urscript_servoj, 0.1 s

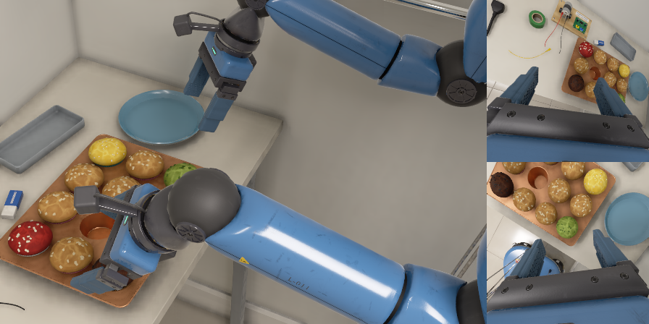R joints -4 7 102 11 -89 146, 547 -145 198, 33 21 -92, 63 -78 5, 81. L joints 4 -7 117 10 -68 -172, 534 212 234, 68 -12 -73, 11 -96 26, 94. Torso joints 785. Camera 196 699 917, 23 -70 -68, -94 -35 5
servoj([-0.0631, 0.1234, 1.7821, 0.1863, -1.5453, 2.5452]) # right
rq_move(35) # right
servoj([0.0727, -0.1215, 2.0372, 0.1800, -1.1810, -3.0080]) # left
rq_move(0) # left
set_torso([0.785])

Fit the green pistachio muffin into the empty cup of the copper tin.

servoj([-0.0770, 0.2101, 1.6701, 0.2147, -1.5688, 2.5276]) # right
servoj([0.0726, -0.1227, 2.0388, 0.1806, -1.1811, -3.0084]) # left
